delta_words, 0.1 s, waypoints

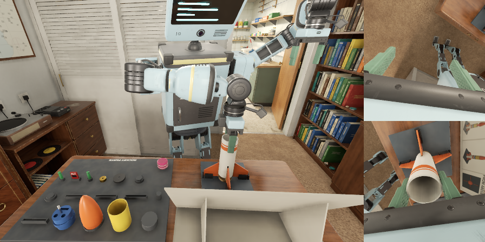R 162 345 494, -1 100 0, -7 0 -100, 55. L 511 101 732, 0 100 0, -97 0 -23, 110. Base. Camera 521, -1 45 89, 100 2 0

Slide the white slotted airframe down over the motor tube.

R down 4 tipaway 0 close 9 L up 1 B500500500
